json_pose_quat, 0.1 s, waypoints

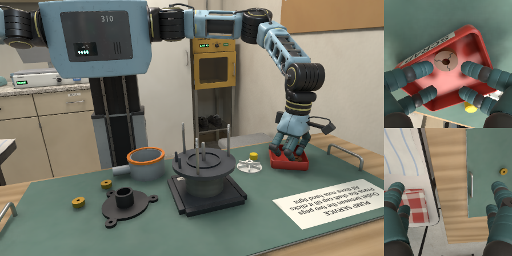R 470 -233 243, 0 0 -100, 0 100 0, 112, tips 19 -66 131, 19 66 131, -19 66 131, -19 -66 131. L 413 492 14, -8 -6 -100, 60 -80 0, 30, tips 19 22 110, 19 -24 109, -19 -22 109, -19 22 109. Base. Camera 966 146 322, -93 15 -33, 17 98 -4
{"right": {"position": [0.470, -0.233, 0.243], "rotation": [0.001, 0.000, -1.000, 0.001], "gripper": 0.112, "thumb": [0.019, -0.066, 0.131], "index": [0.019, 0.066, 0.131], "middle": [-0.019, 0.066, 0.131], "ring": [-0.019, -0.066, 0.131]}, "left": {"position": [0.413, 0.492, 0.014], "rotation": [0.016, 0.948, 0.314, -0.046], "gripper": 0.030, "thumb": [0.019, 0.022, 0.110], "index": [0.019, -0.024, 0.109], "middle": [-0.019, -0.022, 0.109], "ring": [-0.019, 0.022, 0.109]}, "base": [0.000, 0.000, 0.000]}

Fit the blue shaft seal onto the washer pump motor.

{"right": {"position": [0.471, -0.234, 0.243], "rotation": [0.001, 0.000, -1.000, 0.000]}, "left": {"position": [0.411, 0.482, 0.034], "rotation": [0.016, 0.947, 0.319, -0.042], "gripper": 0.031, "thumb": [0.019, 0.024, 0.109], "index": [0.019, -0.023, 0.109], "middle": [-0.019, -0.024, 0.109], "ring": [-0.019, 0.024, 0.109]}}
